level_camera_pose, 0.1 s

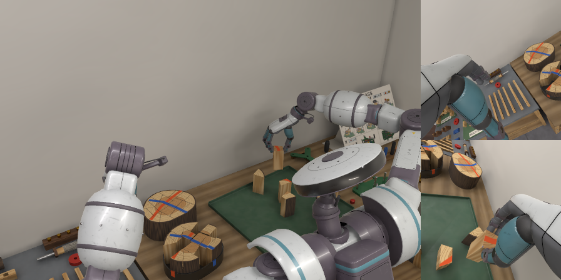R 290 1127 1792, 1 100 0, -100 1 6, 37, tips 21 29 153, 30 87 155, 6 87 154. L -253 853 1064, 0 100 0, 52 0 -85, 119, tips 21 14 152, 30 -130 154, 6 -130 154. Base. Camera 1368, -1 52 86, 100 1 0
R572782698501600500400501506037t500500500i500500500m500500500 L437713516500600500552500415119t500500500i500500500m500500500 B500500500

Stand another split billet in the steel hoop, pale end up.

R561782686503600498402503481022t501518496i500488497m500494498
